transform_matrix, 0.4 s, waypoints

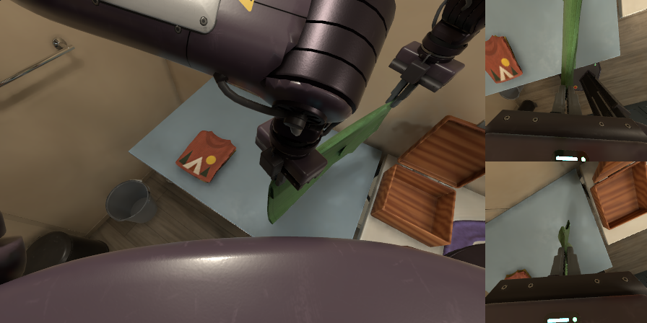R 492 -415 1164, 0 0 -100, -85 -53 0, 4. L 287 -86 1163, -1 0 -100, -85 -53 1, 3. Base. Camera 123 -6 1516, 50 -2 -86, -5 -100 0
right matrix: 0.532 -0.847 -0.004 0.492 -0.847 -0.532 0.000 -0.415 -0.002 0.004 -1.000 1.164; gripper: 0.004
left matrix: 0.528 -0.849 -0.006 0.287 -0.849 -0.528 -0.004 -0.086 0.000 0.007 -1.000 1.163; gripper: 0.003
base: 0.000 0.000 0.000

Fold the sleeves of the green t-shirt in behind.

right matrix: 0.525 -0.851 0.003 0.501 -0.851 -0.525 0.000 -0.410 0.002 -0.003 -1.000 1.156; gripper: 0.001
left matrix: 0.527 -0.850 -0.006 0.295 -0.850 -0.527 -0.003 -0.080 0.000 0.007 -1.000 1.155; gripper: 0.001
